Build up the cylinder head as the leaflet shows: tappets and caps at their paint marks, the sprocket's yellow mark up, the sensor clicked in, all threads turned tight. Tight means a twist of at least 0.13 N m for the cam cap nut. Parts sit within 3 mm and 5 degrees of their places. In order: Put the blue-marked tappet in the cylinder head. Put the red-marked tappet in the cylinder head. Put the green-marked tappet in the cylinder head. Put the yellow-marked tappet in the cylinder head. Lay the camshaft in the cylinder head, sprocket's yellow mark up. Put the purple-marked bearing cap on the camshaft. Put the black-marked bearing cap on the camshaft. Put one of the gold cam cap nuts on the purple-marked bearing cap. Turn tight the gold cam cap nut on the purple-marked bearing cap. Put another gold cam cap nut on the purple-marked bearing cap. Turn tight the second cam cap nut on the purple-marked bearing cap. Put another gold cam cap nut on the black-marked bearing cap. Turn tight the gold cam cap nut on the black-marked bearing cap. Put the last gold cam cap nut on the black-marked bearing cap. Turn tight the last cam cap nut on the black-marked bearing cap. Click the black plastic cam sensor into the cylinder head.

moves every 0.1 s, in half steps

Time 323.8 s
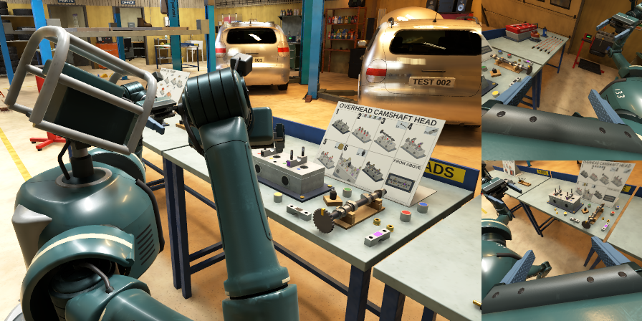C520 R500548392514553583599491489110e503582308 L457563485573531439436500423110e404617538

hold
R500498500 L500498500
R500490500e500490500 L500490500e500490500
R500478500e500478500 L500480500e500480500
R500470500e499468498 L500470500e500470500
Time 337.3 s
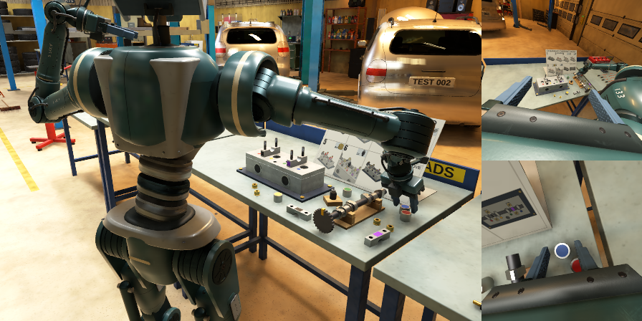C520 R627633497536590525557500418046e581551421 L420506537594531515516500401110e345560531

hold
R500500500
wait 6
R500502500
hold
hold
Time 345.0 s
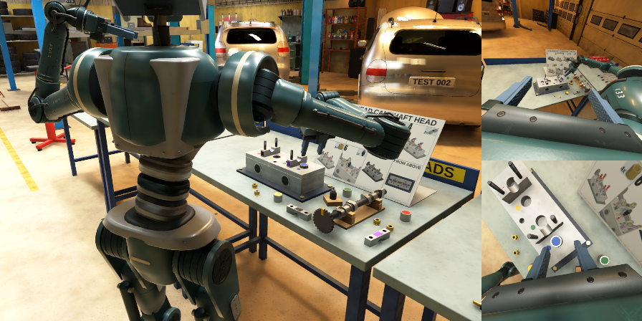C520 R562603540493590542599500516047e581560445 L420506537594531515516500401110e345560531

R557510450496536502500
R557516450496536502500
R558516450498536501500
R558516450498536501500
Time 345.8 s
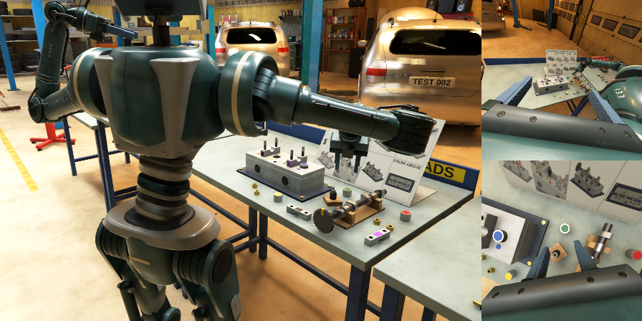C520 R587609518513592537593502463047e582550424 L420506537594531515516500401110e345560531

R558516448498536501500
R558516448496536502500
R558516448496538502500
R558516448496538502500
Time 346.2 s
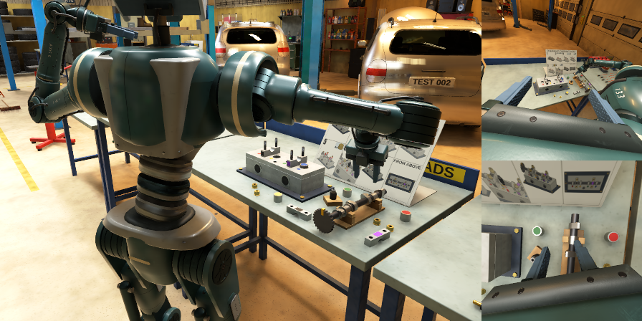C520 R599613507521593531579502438047e582545417 L420506537594531515516500401110e345560531

R558518448496536500500
R556516449497536499500
R555516447498536501500
R555516447496536502500
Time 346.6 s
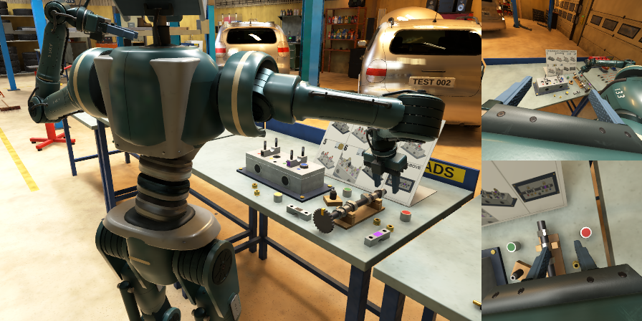C520 R612616495528593522559501419047e581541413 L420506537594531515516500401110e345560531

R554516449496534502500
R548516456498530501500
R535520467498522501500
R519526483498512501500
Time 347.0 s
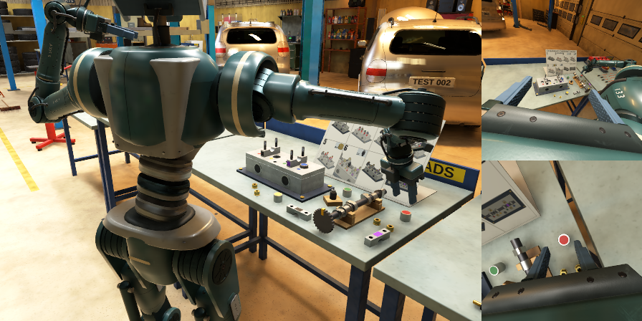C520 R621620486531594515542500409047e581540412 L420506537594531515516500401110e345560531

R505524496
hold
hold
R500498500
hold
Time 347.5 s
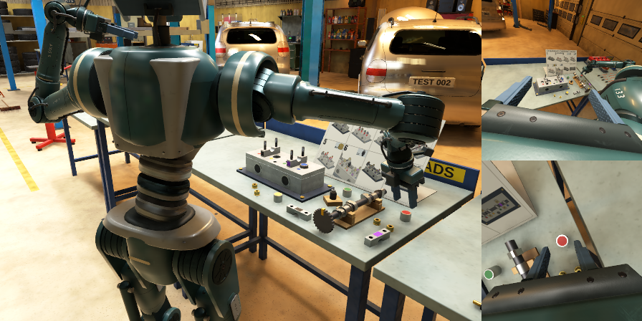C520 R621623486531594514542500409047e581541413 L420506537594531515516500401110e345560531

R503502501
R508516503501500497500
R514528507
R514536507
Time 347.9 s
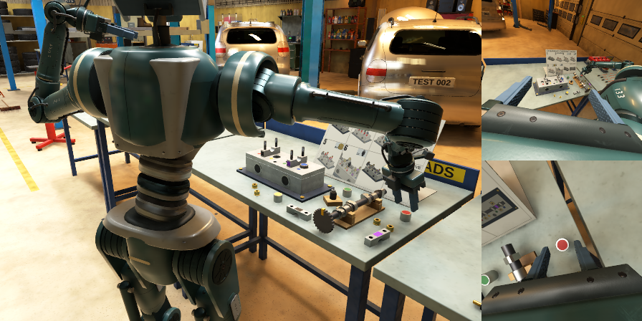C520 R623626487532594515541500409047e581544414 L420506537594531515516500401110e345560531

R513536505
R507532501
R503524501
R498512501
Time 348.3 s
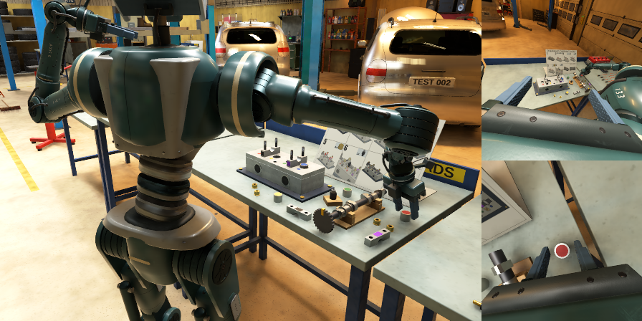C520 R624633488532594515542500409047e581548417 L420506537594531515516500401110e345560531

hold
hold
R500500500500502500471
hold
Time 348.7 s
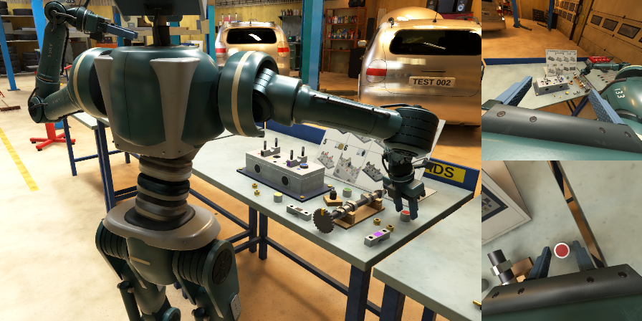C520 R624633487532594514541500409039e581548417 L420506537594531515516500401110e345560531

hold
hold
hold
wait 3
R500476500497492499500
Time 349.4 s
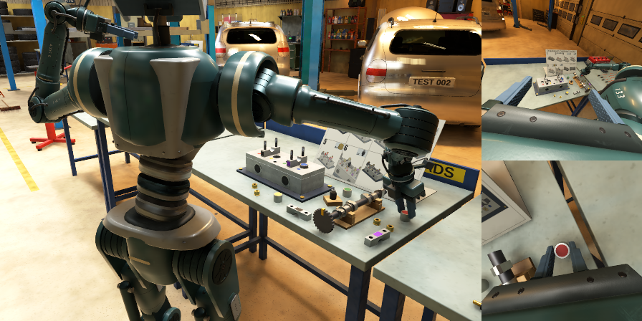C520 R624633488532594514541500409028e581549417 L420506537594531515516500401110e345560531

R498450501495484498500
R493424508492478497500
R481412517491472500500
R465412533492470501500
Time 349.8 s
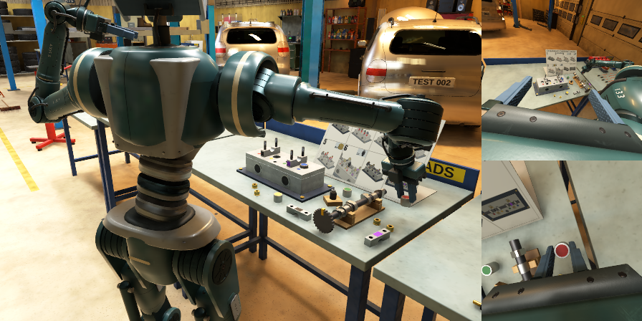C520 R622618489531594514555495416028e581542414 L420506537594531515516500401110e345560531

R450424549492468501500
R438444563495468502500
R433460570496468506500e510522542
R427470572496468506500
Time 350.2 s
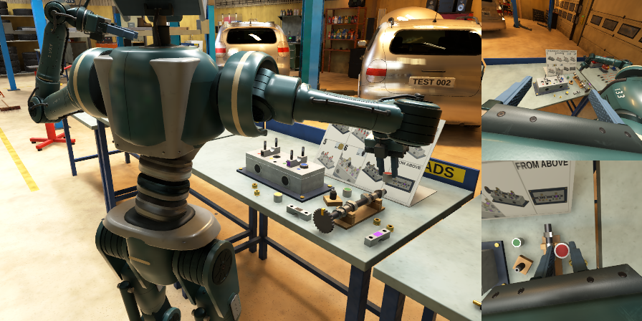C520 R609605502524596517573493432028e582544419 L420506537594531515516500401110e345560531

R424472576496468506500
R424476574496468506500
R426476575498466505500
R424478576498466505500
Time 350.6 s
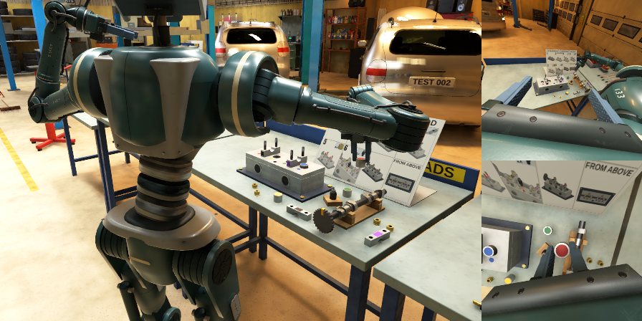C520 R593600518516597519588495453028e584552432 L420506537594531515516500401110e345560531

R424480576498468505500
R424484576500468504500
R424484576502468504500
R424486576502468504500
